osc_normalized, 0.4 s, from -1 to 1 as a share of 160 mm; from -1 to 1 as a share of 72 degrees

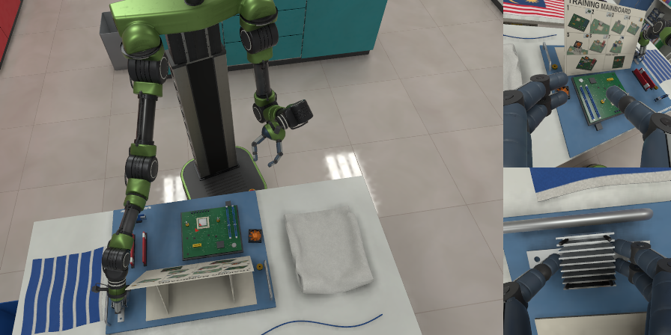R 678 -614 794, -6 -23 -97, -97 24 0, 54, tips 0 -36 146, 12 35 147, -12 35 147. L 491 62 1080, 62 -64 -45, -62 -75 23, 42, tips 0 30 145, 12 -29 147, -12 -29 147. Base. Camera 1243 -263 2247, -53 19 -83, 38 92 -3

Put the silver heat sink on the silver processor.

[0.002, -0.005, 0.030, 0.000, 0.000, 0.000, 0.43, 0.000, 0.139, -0.041, 0.000, -0.107, -0.026, 0.000, -0.107, -0.026, 0.000, 0.000, 0.000, 0.000, 0.000, 0.000, 0.33, 0.000, 0.000, 0.000, 0.000, 0.000, 0.000, 0.000, 0.000, 0.000, 0.000, 0.000, 0.000]
